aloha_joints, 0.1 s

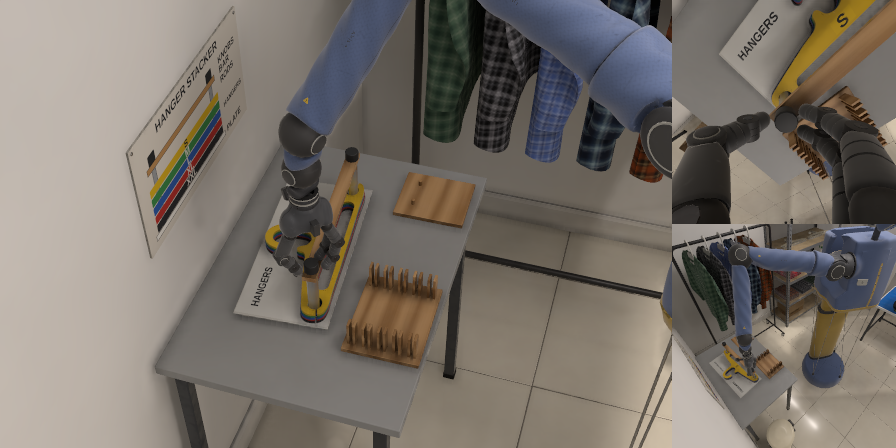R joints 1 106 -55 100 -35 7 -71, 340 -860 950, -1 0 -100, -98 22 1, 37, tips 0 -30 176, 15 29 178, -15 29 178. Torso joints 925. Base. Camera 1211 302 2504, -45 -55 -71, -75 66 -3
[0.009, 1.847, -0.953, 1.748, -0.613, 0.129, -1.247, 0.24, 0.000, -0.030, 0.176, 0.015, 0.029, 0.178, -0.015, 0.029, 0.178, 0.925, 0.000, 0.000, 0.000]

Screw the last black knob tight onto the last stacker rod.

[-0.057, 1.862, -0.914, 1.754, -0.584, 0.133, -1.656, 0.24, 0.000, -0.030, 0.176, 0.015, 0.029, 0.178, -0.015, 0.029, 0.178, 0.925, 0.000, 0.000, 0.000]
